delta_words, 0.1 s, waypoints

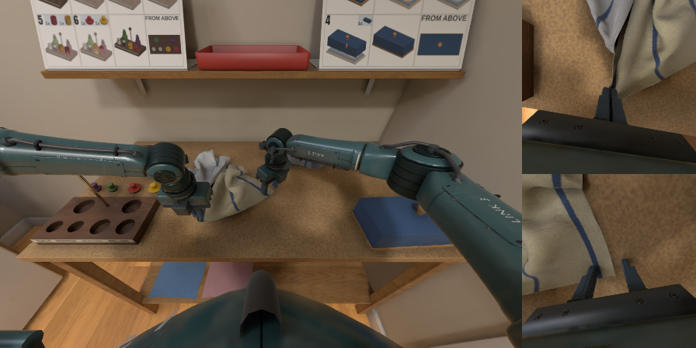R 32 457 442, -10 99 11, 75 0 66, 45. L -178 405 296, 0 98 18, 100 1 -1, 2. Base. Head 0 41. Camera 512, 0 66 75, 100 0 0

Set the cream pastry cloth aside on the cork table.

R down 6 near 1 tipaway 0 close 14 L away 1 tipnear 1 close 2 B500500500 E498500
